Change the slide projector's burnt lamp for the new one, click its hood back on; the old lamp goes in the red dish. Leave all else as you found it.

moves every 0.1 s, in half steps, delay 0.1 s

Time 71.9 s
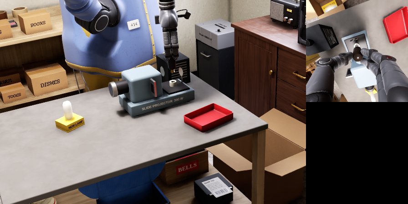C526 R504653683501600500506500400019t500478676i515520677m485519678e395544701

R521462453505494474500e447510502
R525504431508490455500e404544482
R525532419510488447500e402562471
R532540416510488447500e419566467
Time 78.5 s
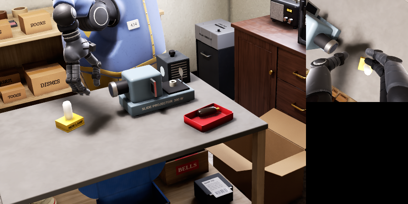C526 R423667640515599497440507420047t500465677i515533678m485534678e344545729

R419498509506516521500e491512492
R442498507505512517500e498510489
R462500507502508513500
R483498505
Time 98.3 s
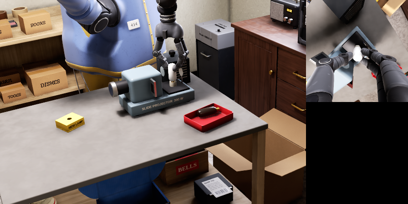C526 R503671684500600500593500462022t500477676i515520678m485520678e395562685

Rt500499500i500501500m500501500
Rt500498500i500502500m500502500
Rt500497500i500503500m500503500
Rt500497500i500504500m500504500
hold
Ri500503500m500503500
Rm500502500
Rt500499500m500502500
R500494502500494500500i500501500
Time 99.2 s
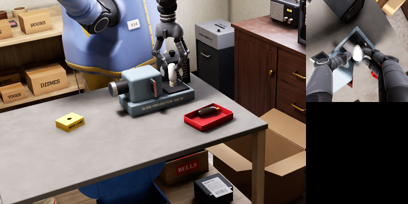C526 R503670684500600500593500463032t500472677i515526678m485526678e395562685

R500486502500482500500
R499482504498466500500
R499488504498450500500
R500496502500434500500e500486512
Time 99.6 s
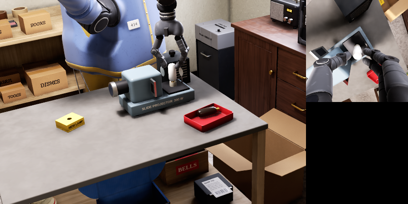C526 R503668684500600500599500487033t500472677i515527678m485527678e395559687

R502498500500418500500
R500496502498408500500
R500496502498404500500
R500496502500404500500
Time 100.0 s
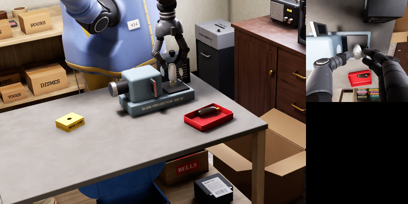C526 R503668684500600500581500559033t500472677i515527678m485527678e395555691

R502498502500404500500
R502498502498404502500e505490507
R502496502498402500500
R502496502500402500500
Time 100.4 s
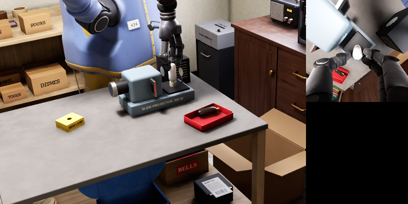C526 R503668684500600500529500596033t500472677i515527678m485527678e396552694

R500496502498404500500
R501496504498404500500
R501498504498404502500e506488509
R502496502500404500500
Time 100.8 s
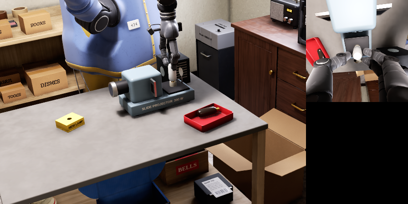C526 R504668684500600500457500590033t500472677i515527678m485527678e398548697

R500498502500404500500
R499498504498404500500
R501496504498404500500
R501496504500404500500e506488511
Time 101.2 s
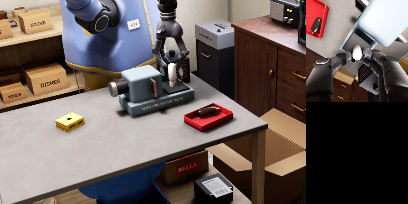C526 R504668684500600500404500529033t500472677i515527678m485527678e399543701

R499496504500404500500
R499498504498402500500
R499496504498404500500e508486514
R501496504500404500500
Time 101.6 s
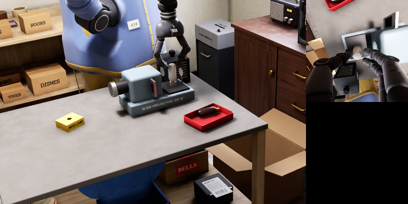C526 R504668684500600500406500466033t500472677i515527678m485527678e401540705

R499498504500408500500e502500502
R499498504498420500500e487528471
R497500504498436500500e481550448
R498508502500452500500e485550448
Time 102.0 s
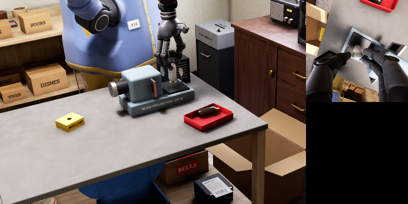C526 R503669684500600500447500415033t500472677i515527678m485527678e399544701

R500512502500470500500e495538462
R501504504500486500500e500522480
hold
hold
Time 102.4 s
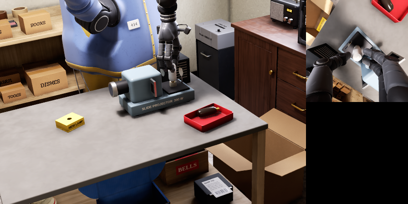C526 R503670685500600500455500411033t500472677i515527678m485527678e398548696

hold
Rt500505500i500495500m500495500
hold
Rt500505500m500495500
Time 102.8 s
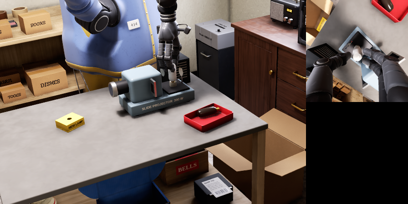C526 R503670685500600500455500411027t500475677i515524678m485524678e398548696

Rt500499500i500495500m500495500
Rt500499500i500495500m500495500
Rm500495500
Rt500504499i500498499m500498499
Rt500514496i500492497m500492497
Rt500522491i500486494m500485494
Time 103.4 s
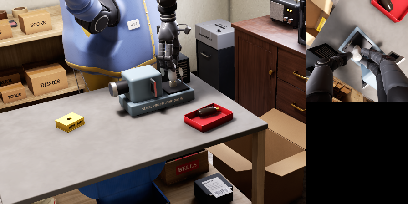C526 R503670684500600500455500411022t500475677i515520678m485520678e398548697

Rt500525490i500483493m500482493
R499496504500510500500t500524490i500481493m500481493e497518483
R500496502500536500500i500482493e492538468
R500496502500560500500m500481492e496524479
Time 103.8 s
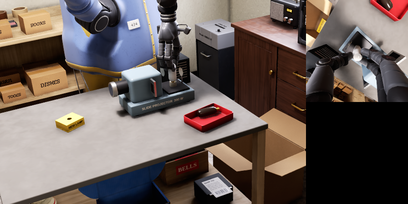C526 R504671685500600500445500417019t500478676i515519678m485519678e397552693

R500496502500580500500
R502496502500590500500
R500496502500594500500
R500496502500594500500e497522483
